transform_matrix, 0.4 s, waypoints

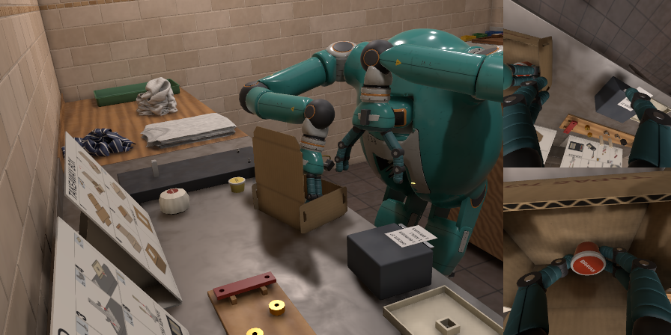R 494 14 28, 38 0 -93, 0 100 0, 36, tips 0 -27 145, 12 25 146, -12 27 147. L 429 185 153, 17 4 -98, -19 98 0, 116, tips 0 67 145, 12 -66 146, -12 -66 146. Base. Camera 1151 813 542, -52 -77 -36, -81 59 -10
right matrix: -0.925 -0.003 0.379 0.494 -0.003 1.000 0.000 0.014 -0.379 -0.001 -0.925 0.028; gripper: 0.036; thumb: 0.000 -0.027 0.145; index: 0.012 0.025 0.146; middle: -0.012 0.027 0.147
left matrix: -0.966 -0.191 0.174 0.429 -0.188 0.981 0.036 0.185 -0.178 0.002 -0.984 0.153; gripper: 0.116; thumb: 0.000 0.067 0.145; index: 0.012 -0.066 0.146; middle: -0.012 -0.066 0.146
base: 0.000 0.000 0.000

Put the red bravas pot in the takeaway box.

right matrix: -0.925 -0.003 0.379 0.493 -0.003 1.000 0.000 0.014 -0.379 -0.001 -0.925 0.029; gripper: 0.038; thumb: 0.000 -0.028 0.145; index: 0.012 0.027 0.146; middle: -0.012 0.029 0.147
left matrix: -0.966 -0.191 0.175 0.429 -0.188 0.982 0.036 0.185 -0.179 0.002 -0.984 0.153; thumb: 0.000 0.068 0.146; index: 0.012 -0.065 0.147
